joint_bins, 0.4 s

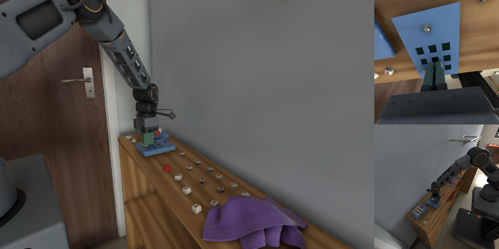R joints -27 46 93 0 42 36, 504 230 48, 0 0 -100, -14 -99 0, 3. Torso joints 465. Base. Camera 164 -386 318, 63 72 -28, 75 -66 2

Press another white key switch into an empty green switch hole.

128 135 125 128 124 128 1 128 128 128 128
